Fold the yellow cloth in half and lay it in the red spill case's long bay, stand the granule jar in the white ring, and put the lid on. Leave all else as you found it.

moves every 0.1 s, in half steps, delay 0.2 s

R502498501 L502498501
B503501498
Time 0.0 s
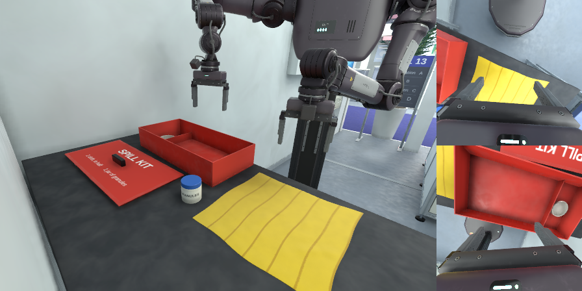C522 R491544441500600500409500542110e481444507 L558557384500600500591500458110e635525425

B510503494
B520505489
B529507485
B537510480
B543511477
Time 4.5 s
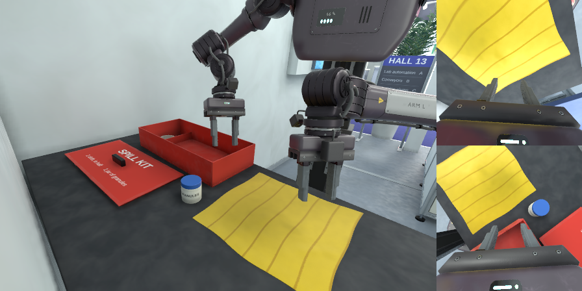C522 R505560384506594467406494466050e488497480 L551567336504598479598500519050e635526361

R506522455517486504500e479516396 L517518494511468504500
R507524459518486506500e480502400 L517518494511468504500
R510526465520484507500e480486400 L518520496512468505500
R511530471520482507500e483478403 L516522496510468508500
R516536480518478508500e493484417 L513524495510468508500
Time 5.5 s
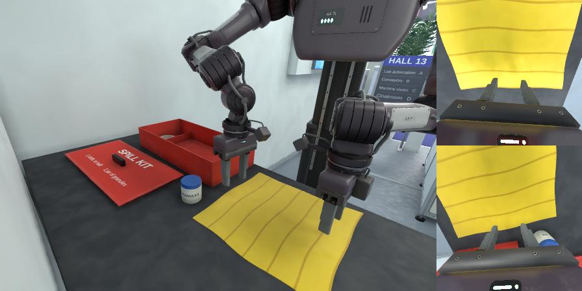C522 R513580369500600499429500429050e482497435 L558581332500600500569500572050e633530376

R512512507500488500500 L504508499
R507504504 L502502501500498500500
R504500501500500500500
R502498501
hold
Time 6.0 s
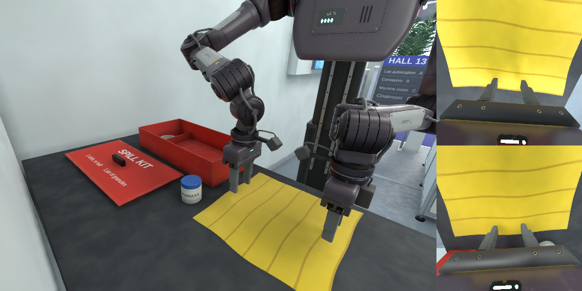C522 R515583371500600500434500425050e482496434 L559583332500600500566500575050e632530378

hold
hold
R502498501 L502496501
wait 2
L502502501
R504510499e498494492 L502512501
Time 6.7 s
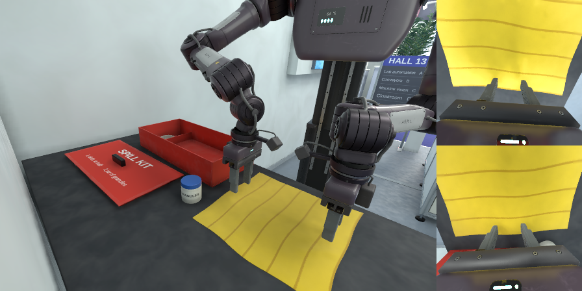C522 R515582371500600500434500425050e482496434 L559582332500600500566500575050e632530378

R504522499500498500500e497490486 L504522501500498500500
R502524500e500496490 L504526499
R502520500 L502522500
R502516501 L502516501
R502512501 L502512501
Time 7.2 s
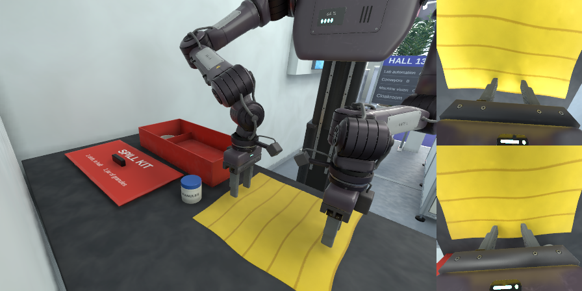C522 R516587370500600500435500424050e482495432 L559587332500600500565500576050e630530381

R502508501 L502508500
R502506501 L502506500
R500506502 L502508500
hold
hold
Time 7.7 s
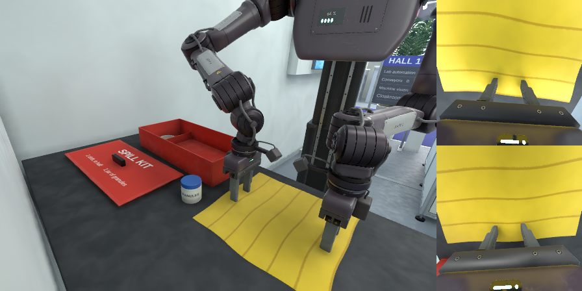C522 R516589370500600500435500424050e483496432 L560589332500600500565500576050e629530382

R502506501500500500490 L502506500500500500490
R502506501500502500490 L502506500500502500490
R502506501500502500490 L502506500500502500490
hold
L502506501500500500490
R500506502500500500490 L502506501500500500490
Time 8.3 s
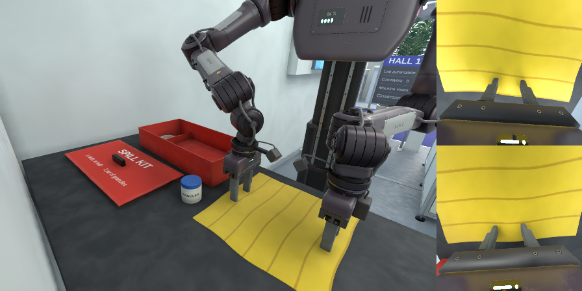C522 R516589370500600500434500425045e483496432 L559589332500600500566500575041e629530382

R500506502500500500490 L502506501500500500490
R500506502500500500490
R500506502500500500490
R500506502500500500490 L502506500500500500490
R500506502500500500490 L502506500500500500490
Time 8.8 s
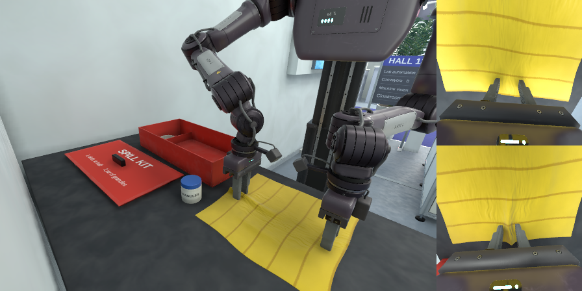C522 R516589370500600500434500425024e483496432 L559589332500600500566500575032e630530382

R500506502500500500492 L502506501500500500490
R500506502500500500492
hold
L502506500500500500490
L502506500500500500490
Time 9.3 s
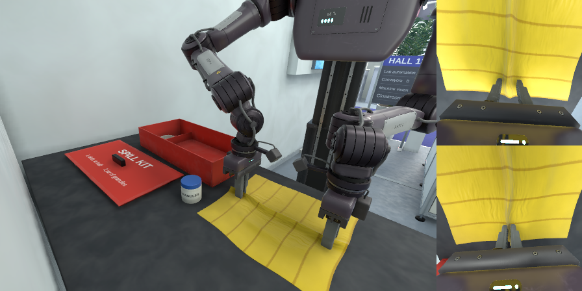C522 R516589370500600500434500425006e483496432 L559589332500600500566500575023e630530382

L502506501500500500492
L502504501500500500493
R500504502
R501502504 L502502501
R501498504 L502498501
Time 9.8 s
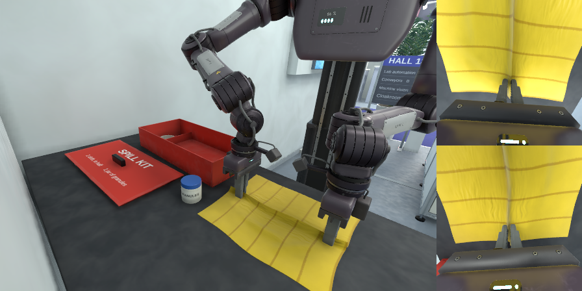C522 R516589370500600500434500425006e483496432 L559589332500600499566500575007e630530382

R501496504500500500495 L502496501
L502496501500500502495
hold
L502498501500500500500
hold
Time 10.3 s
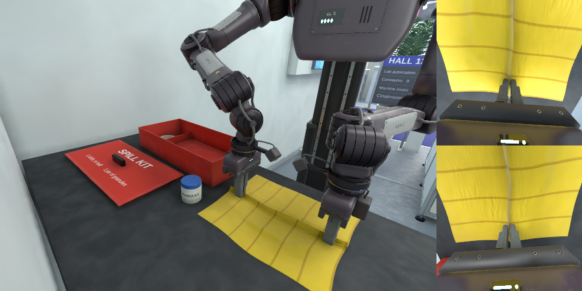C522 R515589370500600500434500425004e482496432 L559589332500600500566500575005e630530382

hold
hold
hold
hold
R502480500497500503500 L502480501499500502500
R502456500495500505500 L502456501495500505500
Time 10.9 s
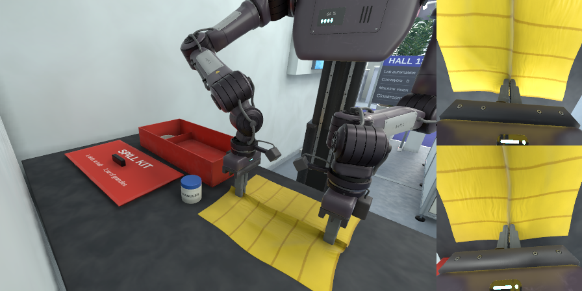C522 R516589370500600500434500425002e482496432 L559589332500600500566500575002e630530382

R502426500492500508500e480466501 L504428499490500509500
R504404501489500513500e469438489 L504404499488500511500
R502392501487500513500e467420481 L502392500486500511500
R502390501487500513500e470412478 L502392501486500511500
R502390501485500514500e477404475 L502390501485500514500
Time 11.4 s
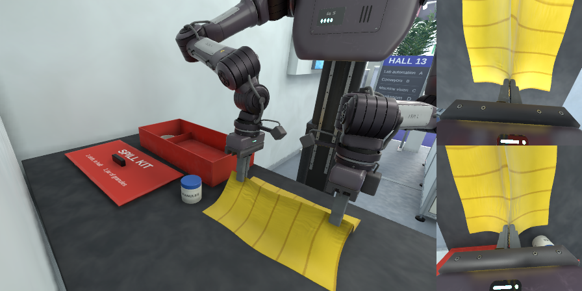C522 R516571370493599491435489425002e476483432 L559570332493599492565511575002e641529372

R502390501481500517500e485400473 L500388502481500517500
R502388501480500519500e493400471 L500388502480500519500
R500390502482500519500e502390473 L500392502480500519500e511484469
R485406506483498516500e501392498 L490406509483498514500e498472441
R471428509487496513500e497412530 L477428516486496511500e478464427
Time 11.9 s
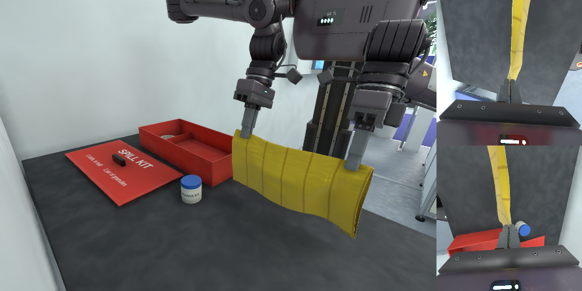C522 R516540370478594474438466429002e472455425 L559540332478594475562534571002e650523356

R462458511493496506500e495442548 L467458516492496508500
R462484511499496502500e490470554 L466484520497496503500
R480496509e492488535 L480496513
R495498503 L495498505
R504498499498500500500
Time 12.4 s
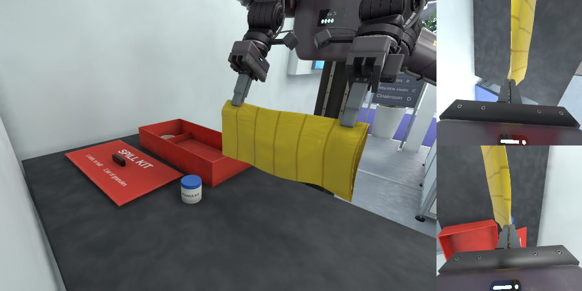C522 R507527373472590466443456430002e471440436 L552527336472590466557544569002e644517344

hold
hold
hold
hold
hold
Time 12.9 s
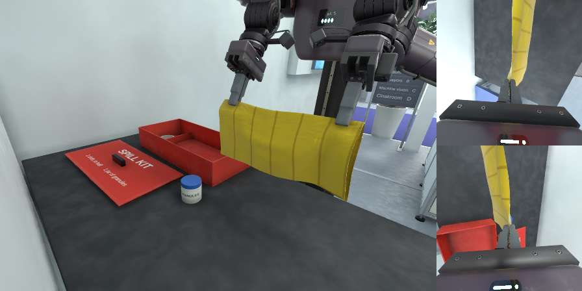C522 R507527373472590466444456430002e471440436 L552527336472590466557544569002e644517344

B500499500
B498493496
B496481489
B493468481
B490458475
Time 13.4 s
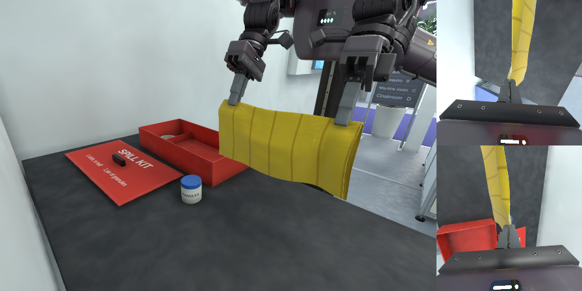C522 R505527375471590467443456431002e468440440 L550527338471590467558544569002e640517346

B488451471
B487449470
B488451471
B489458475
B492468480
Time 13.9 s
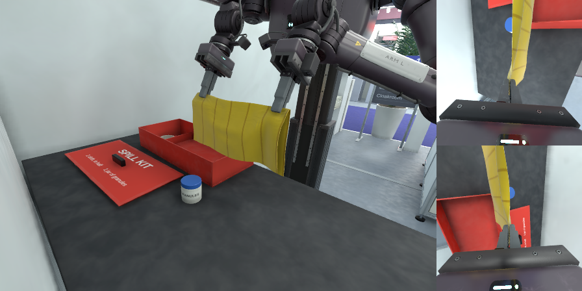C522 R481527409468590469435456438002e453440475 L521527367469590469565544562002e614517363

B495479487
hold
hold
hold
hold
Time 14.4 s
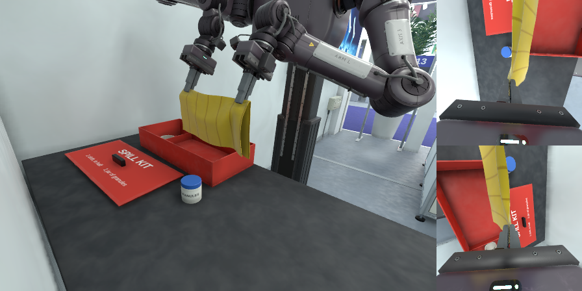C522 R474527421467590470433456441002e448440488 L512527377467590471567544559002e605517370

L500498508500500500500
hold
hold
hold
hold
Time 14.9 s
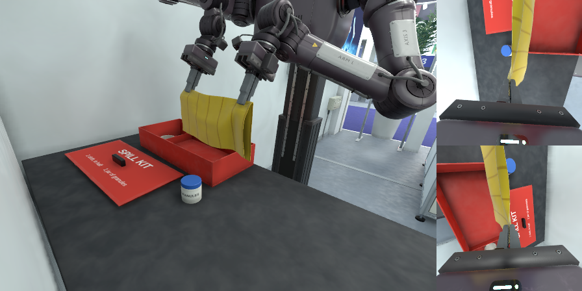C522 R474527421467590470433456441002e448440489 L512527377467590471567544560002e604517370

hold
hold
hold
hold
hold
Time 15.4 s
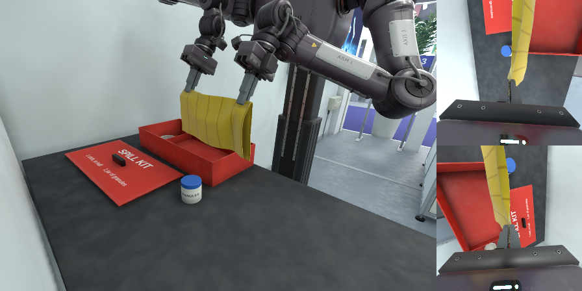C522 R474527420467590471433456440002e448440489 L513527377467590471567544560002e604517370

hold
hold
hold
hold
hold
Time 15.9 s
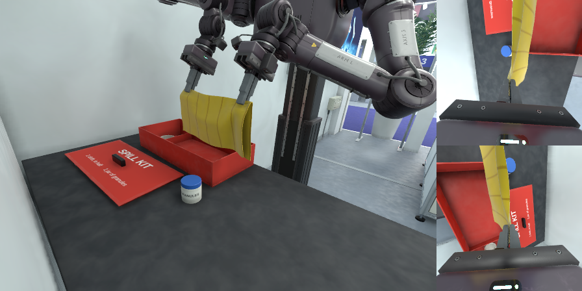C522 R474527420467590471433456440002e448440489 L513527377467590471567544560002e604517370

hold
hold
hold
hold
hold
